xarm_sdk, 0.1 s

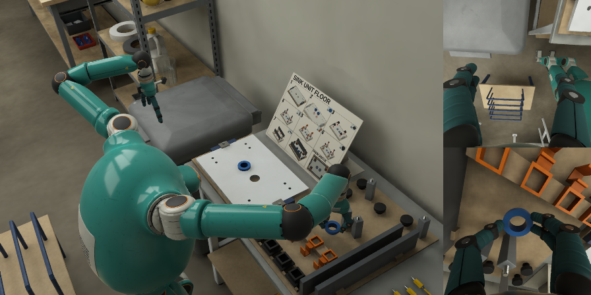R 520 -330 928, 0 1 -100, -50 87 1, 42, tips 0 -30 145, 12 29 147, -12 29 147. L 221 454 1076, 0 0 -100, 0 -100 0, 126, tips 0 75 145, 12 -74 147, -12 -74 147. Base. Camera -206 -1105 2158, 32 70 -64, 87 -48 -9
right.set_servo_cartesian([519.9, -330.3, 927.9, 179.2, 0.4, -150.0])
right.set_gripper_position(283)
right.move_thumb(0.0, -29.6, 145.3)
right.move_index(11.5, 29.5, 146.6)
right.move_middle(-11.5, 29.4, 146.6)
left.set_servo_cartesian([221.1, 453.7, 1075.7, 180.0, 0.0, 0.0])
left.set_gripper_position(850)
left.move_thumb(0.0, 75.1, 145.4)
left.move_index(11.5, -74.1, 146.5)
left.move_middle(-11.5, -74.1, 146.5)
base.move(0.0, 0.0, 0.0)

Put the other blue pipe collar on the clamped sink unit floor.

right.set_servo_cartesian([511.8, -289.3, 952.7, 179.1, 0.9, -148.0])
right.set_gripper_position(182)
right.move_thumb(0.0, -16.4, 142.2)
right.move_index(11.5, 19.0, 144.6)
right.move_middle(-11.5, 18.7, 144.5)
left.set_servo_cartesian([221.1, 453.9, 1075.6, 180.0, 0.0, 0.0])
base.move(-0.1, -0.2, 0.0)
